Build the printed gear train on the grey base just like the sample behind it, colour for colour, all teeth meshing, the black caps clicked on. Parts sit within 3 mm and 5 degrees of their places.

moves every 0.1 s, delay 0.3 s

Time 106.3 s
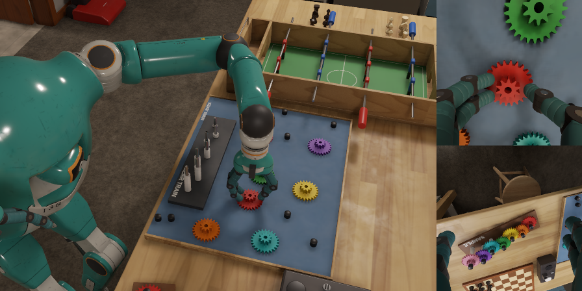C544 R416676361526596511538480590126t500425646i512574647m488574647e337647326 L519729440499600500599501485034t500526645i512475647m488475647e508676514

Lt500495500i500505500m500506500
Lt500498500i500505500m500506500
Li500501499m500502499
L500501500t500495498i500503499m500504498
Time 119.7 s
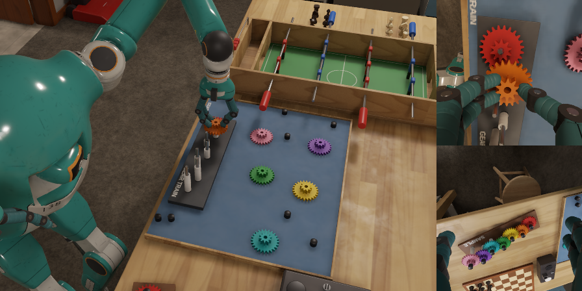C544 R416676361526596511538480590126t500425646i512574647m488574647e337646326 L499718494499600501597501477019t500518646i512482647m488482647e468642559

L500504500
L500503500
hold
hold
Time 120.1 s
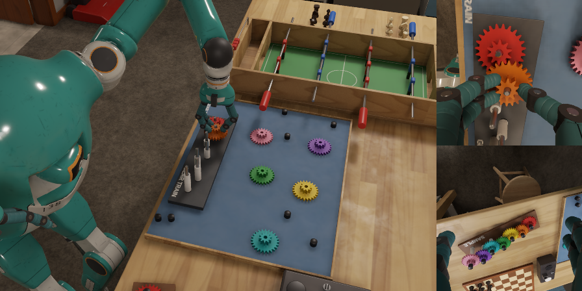C544 R416676361526596511538480590126t500425646i512574647m488574647e337646326 L499722494499600501597501477019t500518646i512482647m488482647e470642559

hold
Lt500497499i500503499m500502499
Lt500499500i500501500m500501500
Lt500502500i500498500m500499500
Lt500503500i500497500m500497500
Lt500504500i500496500m500496500
Lt500506500i500494500m500494500
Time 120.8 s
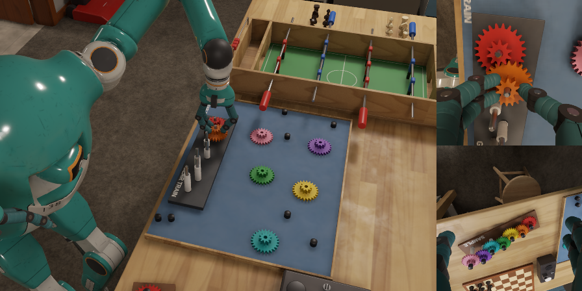C544 R416676361526596511538480590126t500425646i512574647m488574647e337646326 L499722494499600501597501477020t500519646i512482647m488481647e470643559

Lt500504500m500495500
Lt500502499i500498499m500498499
hold
Lm500501500
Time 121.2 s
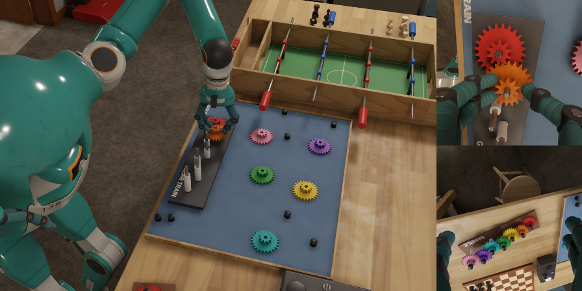C544 R416676361526596511538480590126t500425646i512574647m488574647e337646326 L499722494499600501597501477032t500525646i512476647m488476647e470643559

L500494499t500501500i500499500m500499500
L501484498
L510479492500502500500m500499500
L523480482500504500500
L533487474500505500500
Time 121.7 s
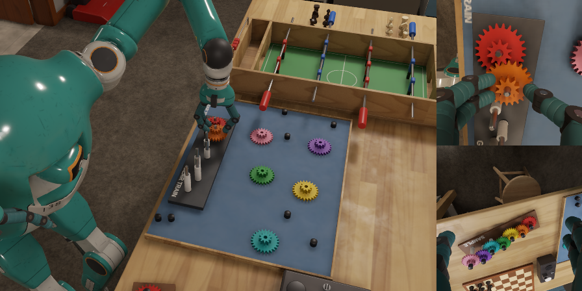C544 R416676361526596511538480590126t500425646i512574647m488574647e337646326 L499721493499600501597501477032t500525645i512476646m488476646e470642559

L537496469500506500500
L539502467500507500500
L539505467500507500500e538528467
L539506467500506499500
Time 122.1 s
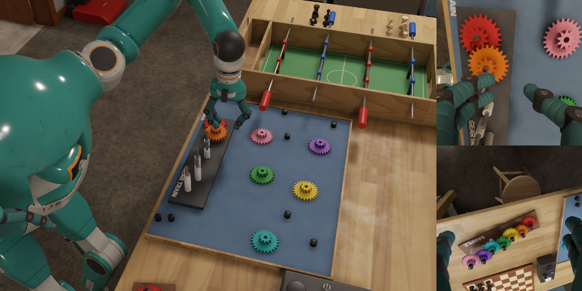C544 R416675361526596511538480590126t500425646i512574647m488574647e337646326 L508713486499600501596501472034t500526645i512475646m488475646e479648555

L539506468500506499500
L539507468500507499500
L539508468500507499500
L538509468499506499500
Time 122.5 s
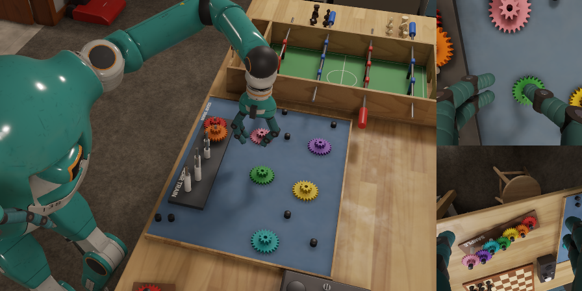C544 R416676361526596511538480590126t500425646i512574647m488574647e337646326 L525714471498600500593502462034t500526645i512475647m488475646e496661540

L538510469499506499500
L533510474500506499500
L525509480500504499500
L516507487500502499500
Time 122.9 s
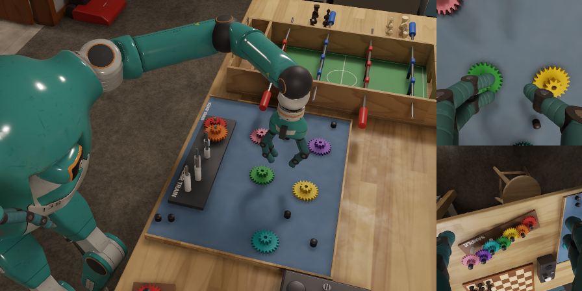C544 R416676361526596511538480590126t500425646i512574647m488574647e337646326 L542718457498600500588502453034t500526645i512475647m488475646e506670521

L510505493499502499500
L505504497
L502502499500500499500
hold
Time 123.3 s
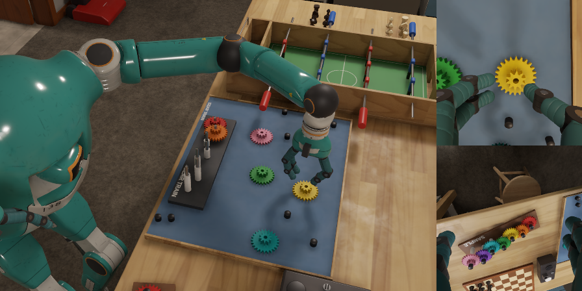C544 R416676361526596511538480590126t500425646i512574647m488574647e337646326 L553722448498600501585502448034t500526645i512475647m488475646e509673507

hold
hold
L500506500
L500512500
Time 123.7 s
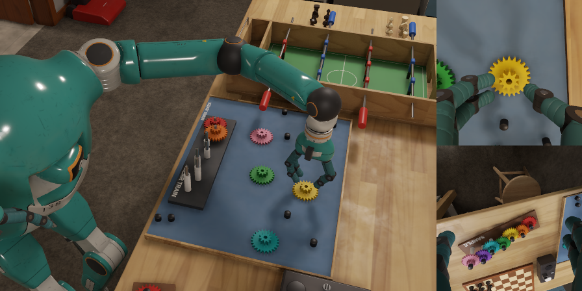C544 R416676361526596511538480590126t500425646i512574647m488574647e337646326 L554723447498600500585501447034t500526645i512475647m488475646e509673506

L500512500
L500509500
L500507500
L500505500
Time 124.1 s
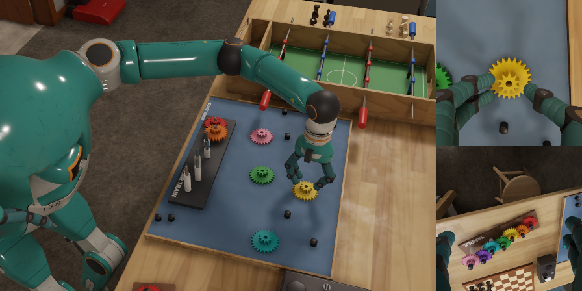C544 R416676361526596511538480590126t500425646i512574647m488574647e337646326 L554725447499600500585501447034t500526645i512475647m488475646e509674506

hold
hold
Lt500496500i500504500m500503500
Lt500495500i500505500m500504500
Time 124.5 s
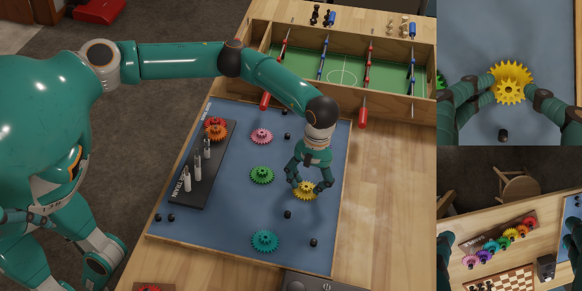C544 R416676361526596511538480590126t500425646i512574647m488574647e337646326 L554729447499600500585501447034t500526645i512475647m488475646e509676506

Lt500495500m500504500
Lt500495500i500505500m500504500
Lt500495500i500505500m500504500
Lt500495500i500505500m500504500
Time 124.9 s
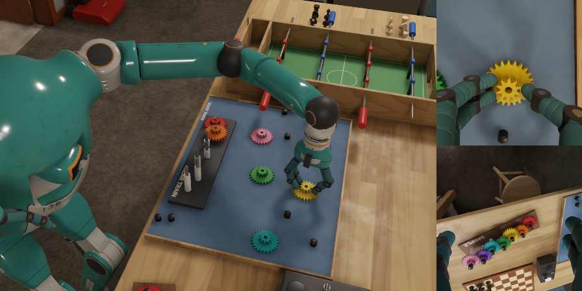C544 R416676361526596511538480590126t500425646i512574647m488574647e337646326 L554729447499600500585501447027t500522645i512479647m488478646e509676506

Lt500500499i500505500m500499500
Lt500497499i500502499m500501500
Lt500494498i500504498m500504499
Lt500493498m500504499
hold
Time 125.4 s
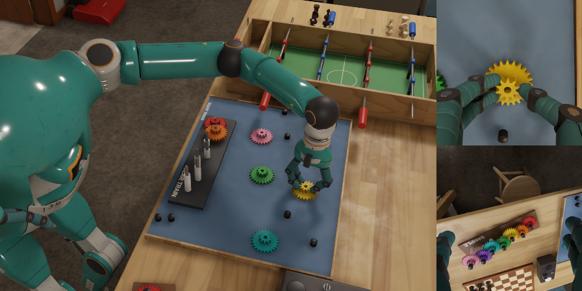C544 R416676361526596511538480590126t500425646i512574647m488574647e337646326 L554729447499600500585501447022t500520646i512482647m488480647e509676506

Li500505498
L500499500
hold
L500497500
L496490502500499500500
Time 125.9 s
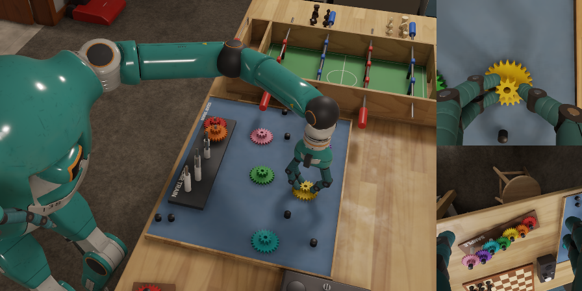C544 R416676361526596511538480590126t500425646i512574647m488574647e337646326 L554729447499600500585501447020t500518645i512482646m488481646e509676506

L490483506
L478480513500498500500e495486525
L467480521500497500500
L461481525500497500500
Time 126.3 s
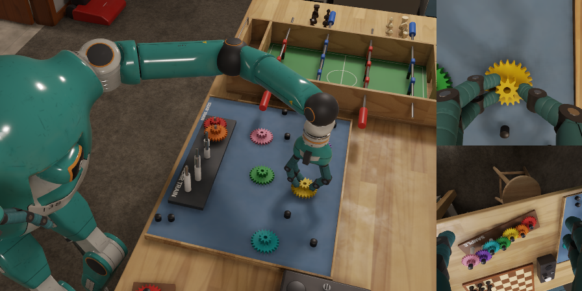C544 R416676361526596511538480590126t500425646i512574647m488574647e337646326 L553726447499600500585501448020t500518645i512482646m488481646e509675507

L459483525500497501500
L458484525500497501500
L458485525500497501500
L457486526500497501500
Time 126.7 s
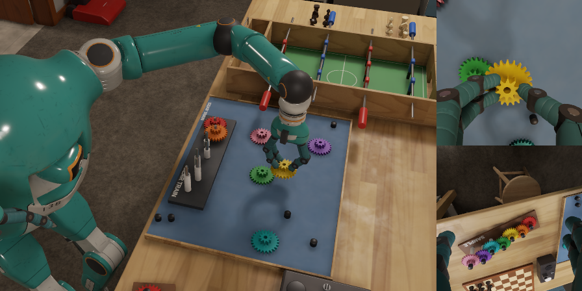C544 R416676361526596511538480590126t500425646i512574647m488574647e336646326 L538717457500600500587500451020t500518645i512482646m488481646e506669521

L457487526500497501500
L458488526500497501500
L458488525500497501500
L457492525500497501500
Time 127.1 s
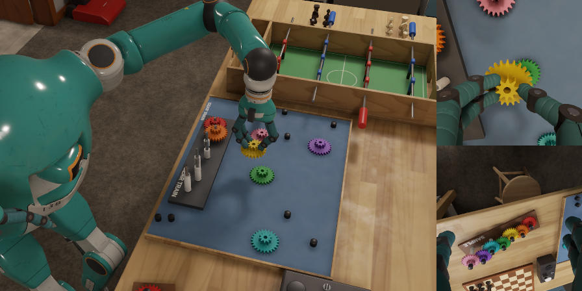C544 R416676361526596511538479590126t500425646i512574647m488574647e336646326 L520710468500600500589500455020t500518645i512482646m488481646e498662537

L459497525500497501500
L468502519
L478506513500499501500
L488508507
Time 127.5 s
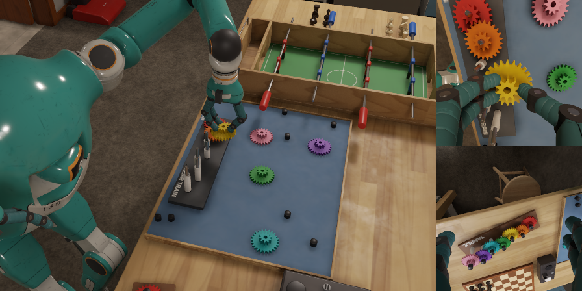C544 R416676361526596511538479590126t500425646i512574647m488574647e336646326 L502706479500600500591500459020t500518645i512482646m488481646e485651551

L494507504e496502503
Le499503501
hold
hold
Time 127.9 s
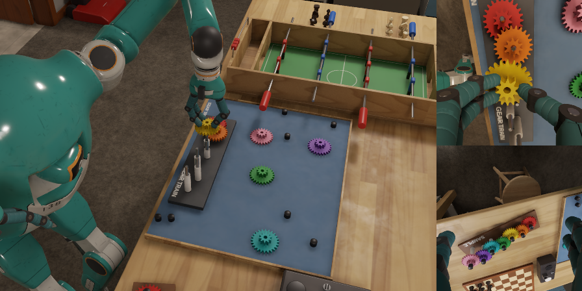C544 R416676361526596511538480590126t500425646i512574647m488574647e336646326 L493709484499600500592501460020t500518645i512482646m488481646e474644557

hold
L501504500499499501500
L501507499499499502500
L501507500
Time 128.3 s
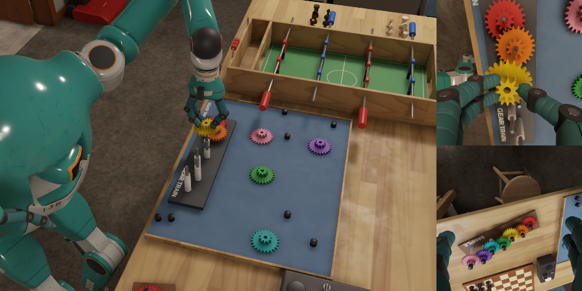C544 R416675361526596511538480590126t500425646i512574647m488574647e337646326 L493709485499600500592501460020t500518645i512482646m488481646e474645557

L501508500
L500513500
L499517500
L500514500
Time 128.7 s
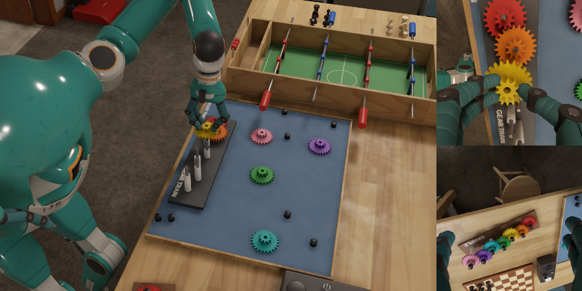C544 R416676361526596511538480590126t500425646i512574647m488574647e337646326 L493712485497600499592502461020t500518645i512482646m488481646e474645557

L500509500
L500506500
L500504500
L500502500
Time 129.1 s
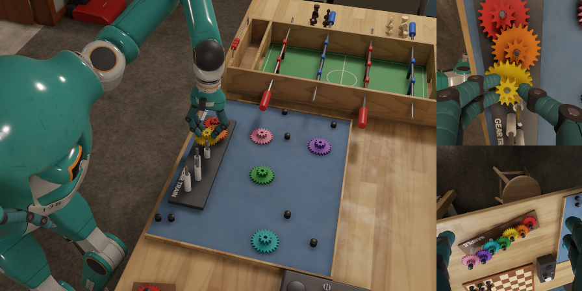C544 R416676361526596511538480590126t500425646i512574647m488574647e337646326 L493718485497600499592502461020t500518645i512482646m488481646e475646556

hold
hold
Lt500496498i500503499
L500500500t500499500i500501500m500501500
Lt500501500i500499500m500499500
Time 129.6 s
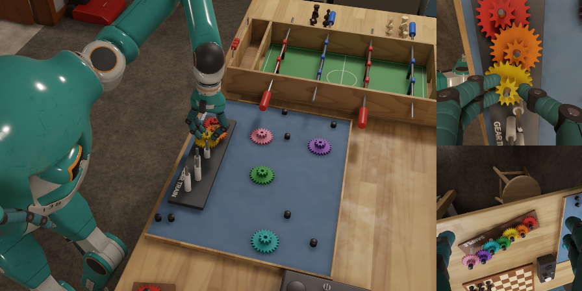C544 R416676361526596511538480590126t500425646i512574647m488574647e337646326 L493720485497600499592502461020t500518645i512482646m488481646e476646556

Lt500502500i500498500m500498500
Lt500503500i500497500m500496500
Lt500504500i500495500m500495500
hold
Lt500503500i500498500m500499500
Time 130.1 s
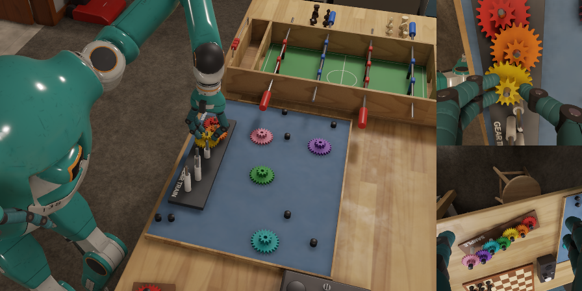C544 R416676361526596511538480590126t500425646i512574647m488574647e337646326 L493720485497600499592502461024t500520645i512480647m488479647e476646556

L500498500t500503500i500498500m500499500
L501490499
L503481498500499500500t500502500
L513476491500496500500
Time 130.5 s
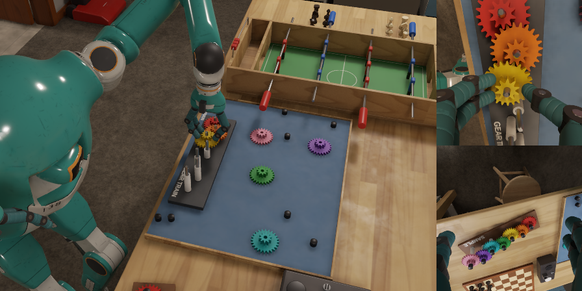C544 R416676361526596511538480590126t500425646i512574647m488574647e337646326 L493720485497600499592502461031t500524646i512476647m488476647e476646556

L526476483500492500500
L534488477500490500500
L538501475501489500500
L538511475501489499500
